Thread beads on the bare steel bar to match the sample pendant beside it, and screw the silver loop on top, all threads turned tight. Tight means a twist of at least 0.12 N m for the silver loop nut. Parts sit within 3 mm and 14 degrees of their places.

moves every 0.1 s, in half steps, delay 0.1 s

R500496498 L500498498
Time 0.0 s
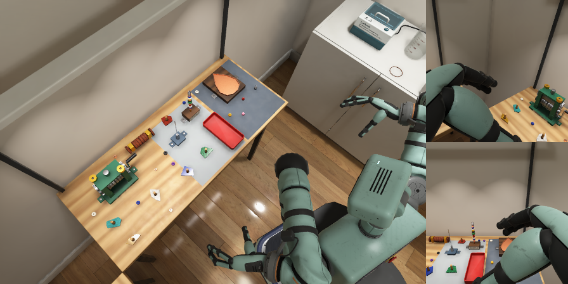C566 R605676347428566476455484588081t513490603i518589604m503590605e690697375 L514684265460562568588504547080t513510603i518411604m503411605e559685311

L500496496
L495490492502496506500
R502498496 L487482487505492512500e478510502
L478470480505488520500e462514501
L474456472506484528500e448518498
L472444468507480536500e437524495
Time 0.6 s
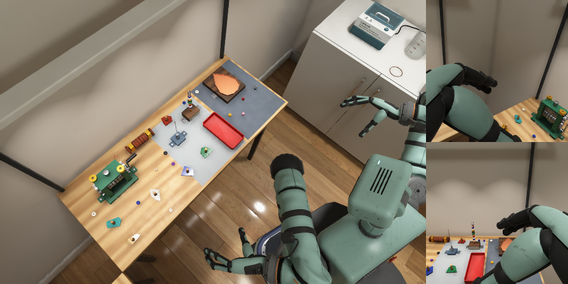C566 R605676347428566476455484588081t513490603i518589604m503590605e691697375 L510679262449555566583513554080t513510603i518411604m503411605e552686310

L475432464503478544500e427530489
L483420461500476552500e420534482
L495408466494478559500e412538470
L510400479487482565500e407544463
L526400500477486568500e404552453
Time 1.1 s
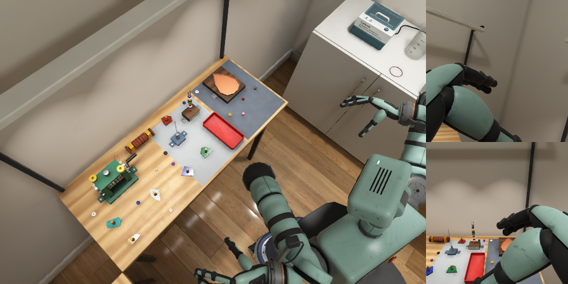C566 R605676347428566476455484588081t513490603i518589604m503590605e691697375 L505657253418525552557547567080t513510603i518411604m503411605e530694302

L538406527467492567500e405554437
L546420559452500562500e408554427
L547444591440508555500e418552416
L543476619431514545500e427550407
L534514640424518532500e437546404
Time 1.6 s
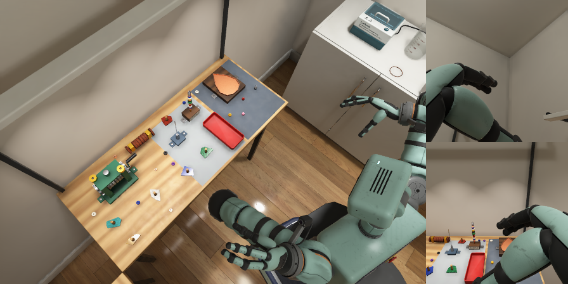C566 R605676347429566476455484588081t513490603i518589604m503590605e691697375 L515636269412497547516592536080t513510603i518411604m503411605e508706282

L534546662423534516500e457530407
Re502500500 L550580689429558491500e475512428
L562618692435570461500e488500447
L556652666437562434500e493498460
L545666621440544418500e495496464
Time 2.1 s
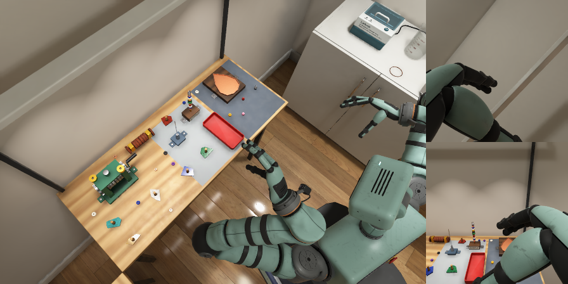C566 R605676347429566476455484588081t513490603i518589604m503590605e691697375 L527660317442541571523591466080t513510603i518411604m503410605e501709263

L535660572445526412500e495500466
L529646534449508414500e496502472
L523624512454496421500e498500476
L520600501461488431500
L516574493468486444500
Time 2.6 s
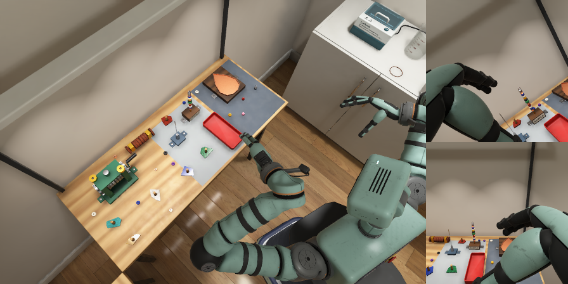C566 R605676347429566476455484588081t513490603i518589604m503590605e691697375 L537702331505590544567529432080t513510603i518411604m503410605e501708255

L509548491477488462500
L508526493486492477500
L504508496
hold
hold
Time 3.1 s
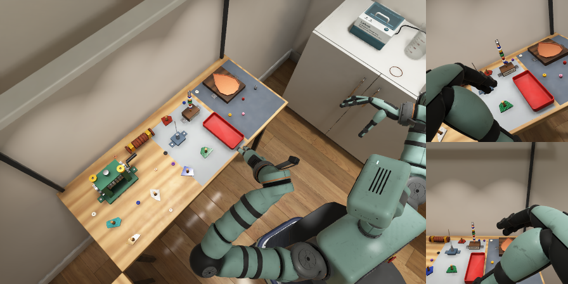C566 R605676347429566476455484588081t513490603i518589604m503590605e691697375 L539712330526591531577500436080t513510603i518411604m503410605e501708253

hold
hold
L504496498
L504494496
hold
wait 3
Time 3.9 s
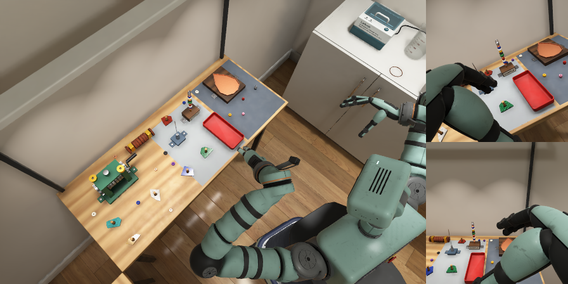C566 R605676347429566476455484588081t513490603i518589604m503590605e691697375 L539712330526591531576500436080t513510603i518411604m503410605e501708253

Li499500500m500511500
Li497500500m500533492
Li496500500m501548473
Li496500500m502539461
Lm502520466
Lm501505482
